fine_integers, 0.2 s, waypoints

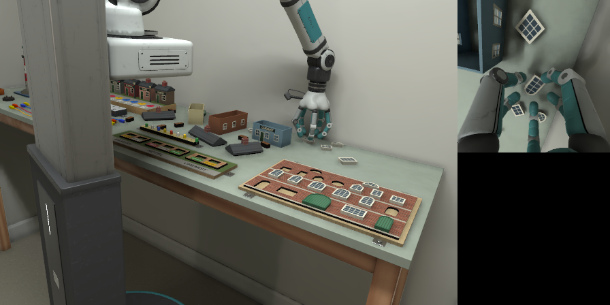R 680 -80 885, 0 0 -100, 87 -50 0, 51, tips 0 -34 147, 32 -10 147, 20 27 147, -20 27 146, -32 -11 146. Base. Camera -316 -819 1244, 61 71 -35, 77 -63 6
67962,-8013,88455,-27189,-15707,59,5148,0,-3424,14705,3193,-1038,14670,1956,2739,14668,-1950,2702,14629,-3246,-1071,14642,0,0,0

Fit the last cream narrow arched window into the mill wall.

68054,-7966,87441,-27188,-15706,64,5150,0,-3463,14721,3155,-1079,14639,1939,2736,14672,-1929,2710,14641,-3255,-1085,14637,5,-9,1
